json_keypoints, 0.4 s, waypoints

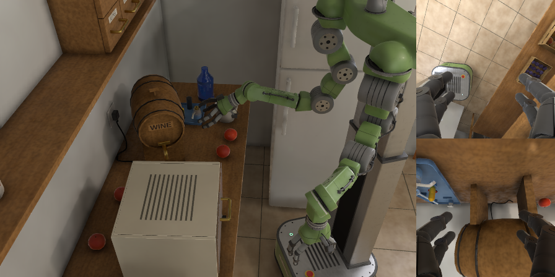R 561 -337 154, 84 -20 -50, 23 97 0, 106, tips 18 -61 147, 18 61 146, -18 61 146, -18 -61 146. L 372 448 131, 0 0 -100, 100 9 0, 106, tips 18 61 147, 18 -61 147, -18 -61 147, -18 60 146. Base. Camera 818 1141 1286, -14 -75 -65, -98 22 -4
{"right": {"points": [459.9, -313.2, 213.8, 546.4, -398.3, 153.3, 575.4, -275.5, 153.8], "thumb": [18.4, -61.0, 146.7], "index": [18.4, 61.2, 146.4], "middle": [-18.4, 61.2, 146.4], "ring": [-18.4, -61.3, 146.4]}, "left": {"points": [371.7, 447.5, 251.3, 434.4, 453.2, 131.4, 309.0, 441.8, 131.3], "thumb": [18.4, 61.0, 146.6], "index": [18.4, -60.9, 146.6], "middle": [-18.4, -60.9, 146.6], "ring": [-18.4, 60.4, 146.5]}, "base": [0.0, 0.0, 0.000]}

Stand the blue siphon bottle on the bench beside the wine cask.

{"right": {"points": [417.1, -431.5, 203.8, 477.9, -536.9, 144.3, 538.5, -426.8, 143.8], "index": [18.4, 60.8, 147.0], "middle": [-18.4, 60.8, 147.0], "ring": [-18.4, -60.8, 147.0]}, "left": {"points": [372.1, 447.3, 251.1, 434.8, 453.1, 131.2, 309.6, 441.8, 131.1], "thumb": [18.4, 61.2, 146.6], "index": [18.4, -60.7, 146.4], "middle": [-18.4, -60.7, 146.4], "ring": [-18.4, 60.7, 146.4]}, "base": [0.1, -0.1, 0.000]}
